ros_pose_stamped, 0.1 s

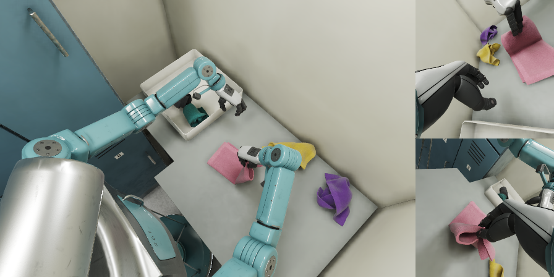R 510 -16 909, 0 -1 -100, -17 98 -1, 0, tips 15 37 125, 21 51 126, 3 51 125. L 615 184 927, 0 0 -100, -48 88 0, 38, tips 15 -20 124, 21 -73 125, 4 -73 125. Base. Camera 258 -181 1744, 23 37 -90, 76 -64 -7
right_pose: {position: {x: 0.5104, y: -0.0162, z: 0.9090}, orientation: {x: 0.086, y: -0.996, z: 0.007, w: 0.000}}
right_gripper: {position: 0.0000}
right_thumb: {thumb_x: 0.0150, thumb_y: 0.0374, thumb_z: 0.1247}
right_index: {index_x: 0.0215, index_y: 0.0514, index_z: 0.1259}
right_middle: {middle_x: 0.0031, middle_y: 0.0511, middle_z: 0.1250}
left_pose: {position: {x: 0.6152, y: 0.1842, z: 0.9273}, orientation: {x: 0.248, y: -0.969, z: 0.000, w: 0.002}}
left_gripper: {position: 0.0383}
left_thumb: {thumb_x: 0.0152, thumb_y: -0.0198, thumb_z: 0.1242}
left_index: {index_x: 0.0211, index_y: -0.0730, index_z: 0.1252}
left_middle: {middle_x: 0.0038, middle_y: -0.0734, middle_z: 0.1251}
base: {forward: 0.0000, left: 0.0000, turn_left: 0.000}

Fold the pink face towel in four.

right_pose: {position: {x: 0.5073, y: 0.0001, z: 0.9140}, orientation: {x: 0.086, y: -0.996, z: 0.017, w: 0.000}}
right_thumb: {thumb_x: 0.0190, thumb_y: 0.0679, thumb_z: 0.1107}
right_index: {index_x: 0.0189, index_y: 0.0308, index_z: 0.1160}
right_middle: {middle_x: 0.0047, middle_y: 0.0427, middle_z: 0.1204}
left_pose: {position: {x: 0.6156, y: 0.1843, z: 0.9271}, orientation: {x: 0.248, y: -0.969, z: 0.001, w: 0.002}}
left_gripper: {position: 0.0387}
left_thumb: {thumb_x: 0.0153, thumb_y: -0.0199, thumb_z: 0.1242}
left_index: {index_x: 0.0212, index_y: -0.0729, index_z: 0.1252}
left_middle: {middle_x: 0.0040, middle_y: -0.0741, middle_z: 0.1246}
base: {forward: -0.0001, left: 0.0000, turn_left: 0.000}
